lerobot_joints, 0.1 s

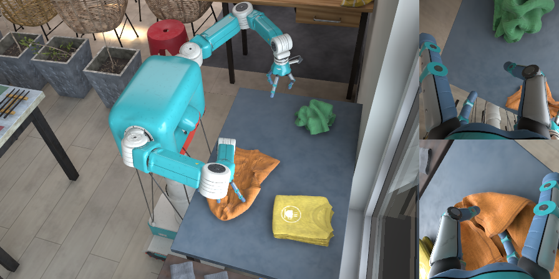R joints 89 32 -102 119 86 -97 16, 307 -200 35, 0 -57 -82, 0 82 -57, 46, tips 0 -30 123, 96 0 108, 0 30 123, -93 0 111. L joints 81 80 -68 110 -79 90 38, 431 336 199, 0 -1 -100, 98 -18 0, 70, tips 0 42 123, 96 0 109, 0 -42 123, -96 0 109. Torso joints 415. Base. Camera 697 -1001 1369, -30 60 -74, 94 32 -12
{"right_j1.pos": 88.9, "right_j2.pos": 31.9, "right_j3.pos": -102.0, "right_j4.pos": 119.2, "right_j5.pos": 86.1, "right_j6.pos": -97.4, "right_j7.pos": 15.8, "right_grip.pos": 37, "right_thumb_x.pos": 0.0, "right_thumb_y.pos": -29.7, "right_thumb_z.pos": 123.1, "right_index_x.pos": 96.3, "right_index_y.pos": 0.0, "right_index_z.pos": 108.2, "right_middle_x.pos": 0.0, "right_middle_y.pos": 29.8, "right_middle_z.pos": 123.1, "right_ring_x.pos": -93.1, "right_ring_y.pos": 0.0, "right_ring_z.pos": 111.3, "left_j1.pos": 81.0, "left_j2.pos": 79.6, "left_j3.pos": -67.9, "left_j4.pos": 110.0, "left_j5.pos": -78.8, "left_j6.pos": 90.3, "left_j7.pos": 38.1, "left_grip.pos": 56, "left_thumb_x.pos": 0.0, "left_thumb_y.pos": 41.5, "left_thumb_z.pos": 123.0, "left_index_x.pos": 96.2, "left_index_y.pos": 0.0, "left_index_z.pos": 108.6, "left_middle_x.pos": 0.0, "left_middle_y.pos": -42.0, "left_middle_z.pos": 122.9, "left_ring_x.pos": -96.2, "left_ring_y.pos": 0.0, "left_ring_z.pos": 108.6, "t1.pos": 414.6, "forward.pos": 0.0, "left.pos": 0.0, "turn_left.pos": 0.0}

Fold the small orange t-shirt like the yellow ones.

{"right_j1.pos": 88.9, "right_j2.pos": 31.7, "right_j3.pos": -102.0, "right_j4.pos": 119.1, "right_j5.pos": 86.1, "right_j6.pos": -97.4, "right_j7.pos": 16.0, "right_grip.pos": 32, "right_thumb_x.pos": 0.0, "right_thumb_y.pos": -24.7, "right_thumb_z.pos": 123.0, "right_index_x.pos": 95.9, "right_index_y.pos": 0.0, "right_index_z.pos": 108.9, "right_middle_x.pos": 0.0, "right_middle_y.pos": 24.8, "right_middle_z.pos": 123.1, "right_ring_x.pos": -96.0, "right_ring_y.pos": 0.0, "right_ring_z.pos": 108.5, "left_j1.pos": 81.0, "left_j2.pos": 79.6, "left_j3.pos": -67.9, "left_j4.pos": 110.0, "left_j5.pos": -78.8, "left_j6.pos": 90.3, "left_j7.pos": 38.1, "left_grip.pos": 56, "left_thumb_x.pos": 0.0, "left_thumb_y.pos": 42.1, "left_thumb_z.pos": 122.8, "left_index_x.pos": 95.4, "left_index_y.pos": 0.0, "left_index_z.pos": 109.2, "left_middle_x.pos": 0.0, "left_middle_y.pos": -41.9, "left_middle_z.pos": 123.0, "left_ring_x.pos": -95.4, "left_ring_y.pos": 0.0, "left_ring_z.pos": 109.2, "t1.pos": 414.6, "forward.pos": 0.1, "left.pos": 0.0, "turn_left.pos": 0.0}
